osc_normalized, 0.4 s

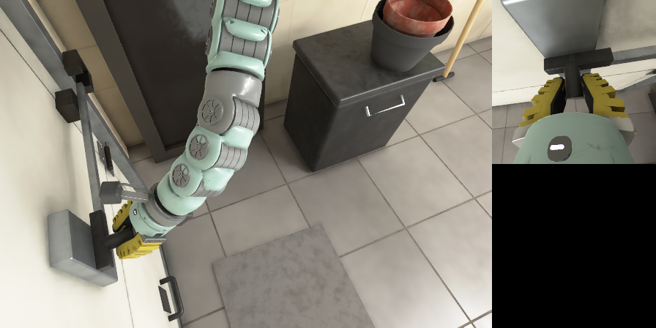R 303 431 808, 56 53 -64, 70 -72 1, 21. Camera 61 491 1293, 20 -47 -86, -92 -39 0

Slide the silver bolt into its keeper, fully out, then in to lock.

[0.070, -0.069, -0.001, 0.000, 0.000, 0.000, 0.87]
